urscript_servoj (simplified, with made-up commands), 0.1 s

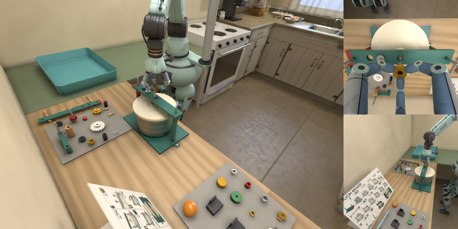R joints -37 28 94 -4 54 -21, 419 312 243, 0 0 -100, 51 86 0, 23, tips 0 -22 132, 16 9 132, -16 9 132. Torso joints 306. Base. Camera 844 833 661, -55 -53 -64, -73 68 7
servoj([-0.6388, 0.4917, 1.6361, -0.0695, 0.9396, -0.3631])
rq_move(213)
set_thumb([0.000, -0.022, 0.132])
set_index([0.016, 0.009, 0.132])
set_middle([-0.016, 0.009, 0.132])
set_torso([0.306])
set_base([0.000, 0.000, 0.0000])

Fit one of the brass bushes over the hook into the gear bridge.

servoj([-0.6386, 0.4956, 1.6390, -0.0697, 0.9330, -0.3626])
rq_move(240)
set_thumb([0.000, -0.011, 0.126])
set_index([0.002, 0.000, 0.122])
set_middle([-0.003, 0.000, 0.123])
